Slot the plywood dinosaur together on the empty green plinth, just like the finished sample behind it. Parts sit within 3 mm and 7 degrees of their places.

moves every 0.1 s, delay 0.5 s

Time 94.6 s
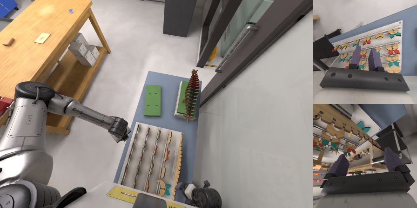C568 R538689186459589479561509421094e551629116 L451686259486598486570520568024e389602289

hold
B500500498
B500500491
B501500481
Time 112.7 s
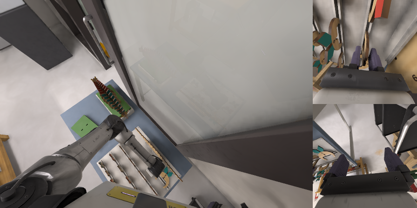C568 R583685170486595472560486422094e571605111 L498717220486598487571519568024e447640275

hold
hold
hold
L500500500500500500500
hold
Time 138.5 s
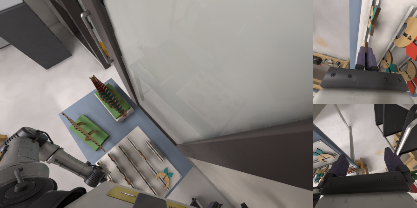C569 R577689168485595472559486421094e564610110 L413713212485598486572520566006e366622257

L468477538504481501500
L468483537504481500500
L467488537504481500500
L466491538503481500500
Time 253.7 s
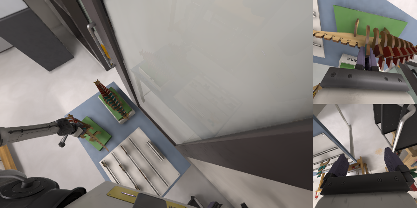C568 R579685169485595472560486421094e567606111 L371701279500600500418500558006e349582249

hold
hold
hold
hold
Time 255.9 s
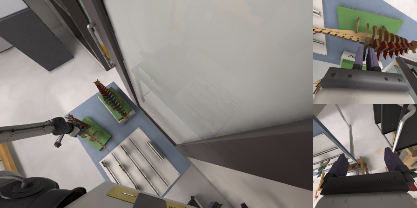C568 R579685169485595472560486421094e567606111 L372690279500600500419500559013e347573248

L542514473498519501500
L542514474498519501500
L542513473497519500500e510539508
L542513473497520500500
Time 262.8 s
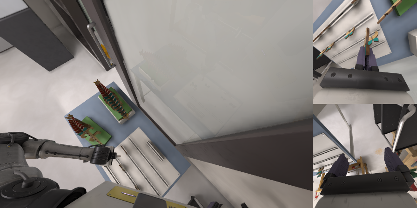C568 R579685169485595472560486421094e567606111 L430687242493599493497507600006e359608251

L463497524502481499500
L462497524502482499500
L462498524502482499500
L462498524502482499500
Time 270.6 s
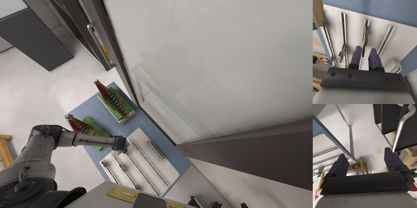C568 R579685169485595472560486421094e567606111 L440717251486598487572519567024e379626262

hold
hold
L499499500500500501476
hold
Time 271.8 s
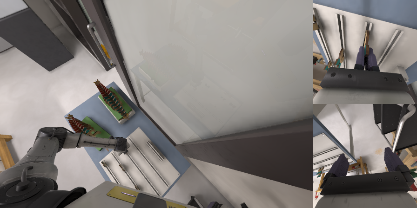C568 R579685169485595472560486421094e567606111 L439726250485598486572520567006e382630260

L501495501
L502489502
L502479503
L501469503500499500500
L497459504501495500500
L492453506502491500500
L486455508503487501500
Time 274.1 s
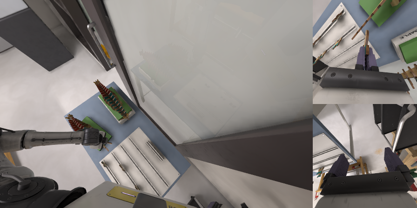C568 R579685169485595472560486421094e567606111 L413688261492599492499507600006e352591253

L479497508502481499500
L479498508502481500500
L478497507502482499500
L478498507502482499500
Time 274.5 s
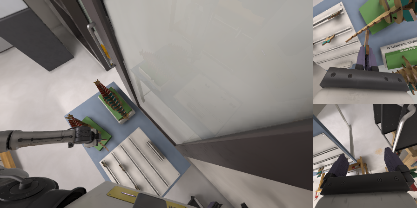C568 R579685169485595472560486421094e567606111 L405687264494600495476504597006e350585251

L478498507502482499500
L478499507502482499500
L479501507502483499500
L483507506501486499500
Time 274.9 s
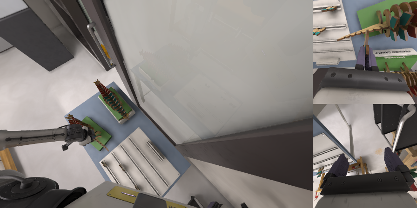C568 R579685169485595472560486421094e567606111 L395686268496600497447501585006e348576248

L488513504501489499500
L494514502
L498512500500498500500
L500507500
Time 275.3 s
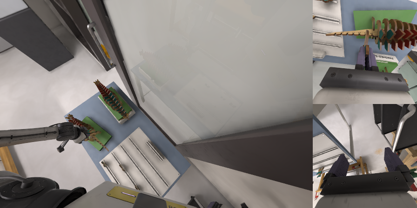C568 R579685169485595472560486421094e567606111 L385685271499600499427500568006e347571247

hold
hold
L500500500
L500502500500500500508
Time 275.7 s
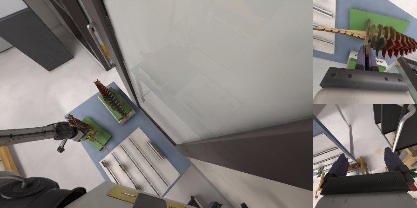C568 R579685169485595472560486421094e567606111 L381690272500600500418500558006e347574248

L500508500
L500515500500501500500
L501515500
L500512500
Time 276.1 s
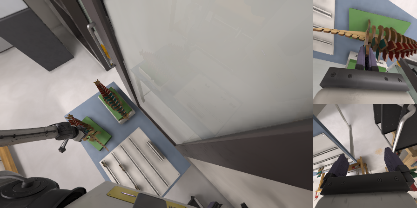C568 R579685169485595472560486421094e567606111 L381691272500600500418500558006e347575248

L499510500
L500511500
L501510500
L500509500
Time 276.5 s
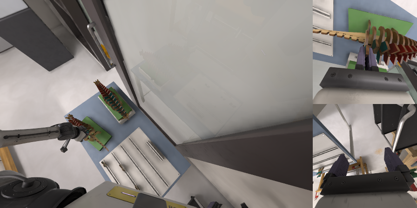C568 R579685169486595472560486421094e567606111 L381696272500600500419500558006e348579248

L500508500
L500508500
hold
hold
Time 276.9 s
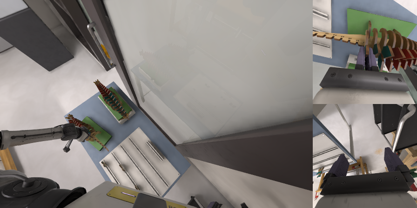C568 R579685169486595472560486421094e567606111 L381700272500600500419500558006e349583249

hold
hold
L500501500500500500510
L500501500500500500507
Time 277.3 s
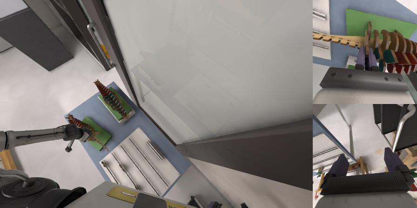C568 R579685169485595472560486421094e567606111 L381703272500600500419500558006e349585249

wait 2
L500499500
L501495500
L501490500
L500480500
L501471498
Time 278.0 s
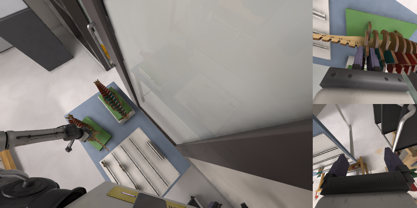C568 R579685169485595472560486421094e567606111 L381703272500600500419500558016e350585249

L509468491499504500500
L520473481499510501500
L530485471499515501500
L536497465498517501511
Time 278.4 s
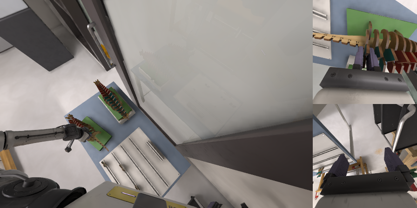C568 R579685169485595472560486421094e567606111 L381701272500600500419500558013e349582249

L539504463498518501500
L539507463498518501500
L538508463498518501500e508533504
L538508464498519501500e510536503
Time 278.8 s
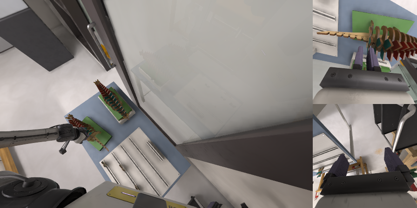C568 R579685169485595472560486421094e567606111 L387688267499600499425499566013e347574247

L538508464498519500500
L538508462497518500500
L538508463497518501500
L538508464498518501500
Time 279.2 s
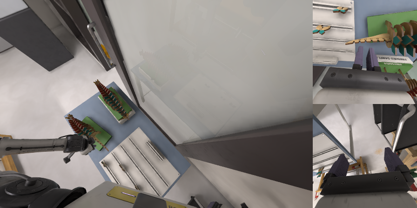C568 R579685169486595472560486421094e567606111 L401689253497600497442500581013e348582247

L538508463498518500500
L538508463497518500500
L538508463497518501500e532546494
L538508463497518500500e536544494
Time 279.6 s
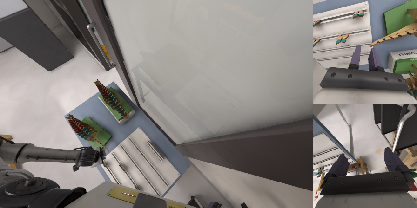C568 R579685169486595472560486421094e567606111 L417693237495600495466503594024e353599247

L538508464497518500500
L538508463497519500500
L538508463497519500500
L538508463496518500500
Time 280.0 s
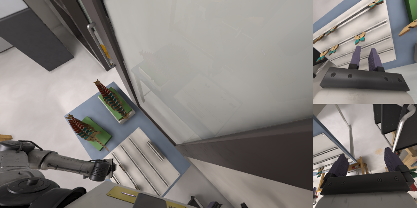C568 R579685169486595472560486421094e567606111 L435697220493599493495507600024e367623244

L538509463496518500500
L538509463496518499500
L538510463496518499500e549523486
L538511464496518499500e550520486
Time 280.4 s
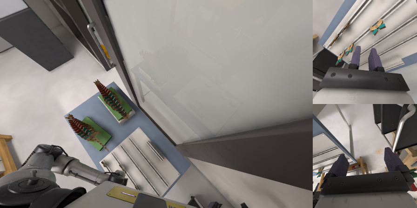C568 R579685169486595472560486421094e567606111 L451700204491599492523510597024e384640239

L538512465497518499500e550517484
L536513465496517499500e548513482
L528518472497513500500e539508485
L519522481498509500500
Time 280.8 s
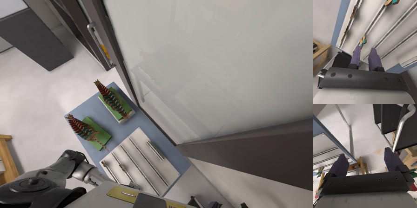C568 R579685169486595472560486421094e567606111 L467704188488599489547515587024e404652232

L509520491
L503514498499501499500
L500507501
hold
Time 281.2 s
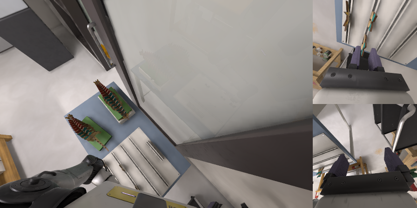C568 R579685169486595472560486421094e567606111 L483709173486598487568519571024e424657225

L499500500
hold
hold
hold
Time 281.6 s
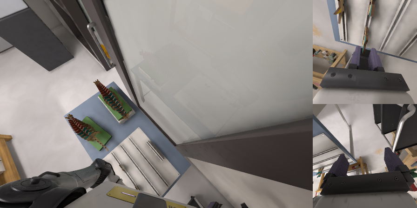C568 R579685169486595472560486421094e567606111 L486717170486598487572519567024e428658223

L500505499
L498510499
L497517498
L496522497
L496519497
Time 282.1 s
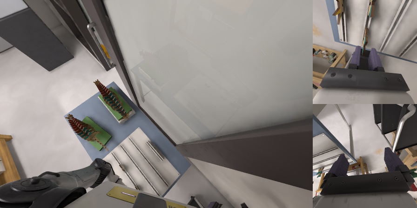C568 R579685169485595472560486421094e567606111 L486717170486598487572519567024e428658224

L497513498
L499506499500500501500
hold
hold
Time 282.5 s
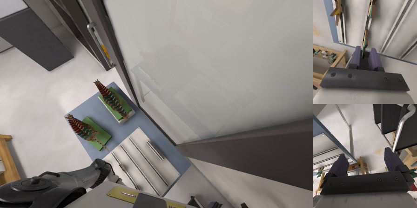C568 R579685169485595472560486421094e567606111 L485723169486598487572519567024e428658222

L500500500500500500476
hold
hold
hold
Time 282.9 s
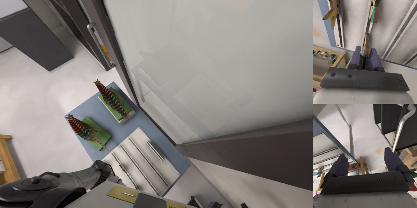C568 R579685169485595472560486421094e567606111 L484727169485598487572520567024e429658221

hold
hold
hold
hold
hold
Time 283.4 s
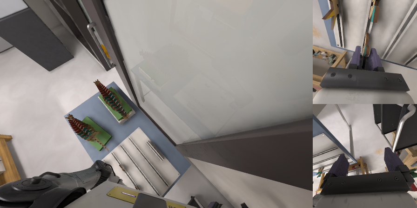C568 R579685169485595472560486421094e567606111 L484727169485598487572520567015e429658221

hold
L500495501
L501488502
L501479503
L499470506500498500500
L490463512501495500500
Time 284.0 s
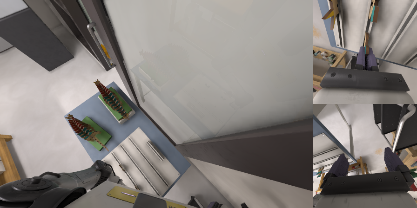C568 R579685169485595472560486421094e567606111 L485727169485598487572520567006e429658221

L480461518502491500500e472495514
L470466523503487501500
L463472527504484501500
L458479528504483501500
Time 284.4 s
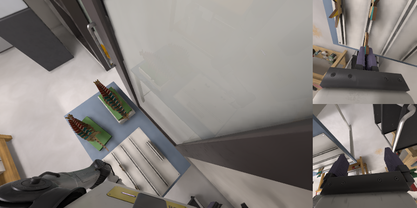C568 R579685169485595472560486421094e567606111 L485719170485598486571520567006e426658223

L456484528504482501500
L455489529504481501500
L455492529504481501500
L456493529504482501500e452467514
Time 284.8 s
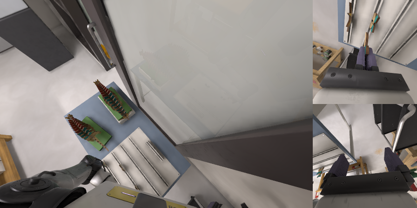C568 R579685169485595472560486421094e567606111 L474704179487598488558517579006e411654229

L458493529503482500500e455464515
L459494531503482500500
L459494532503482500500
L461493532503482500500
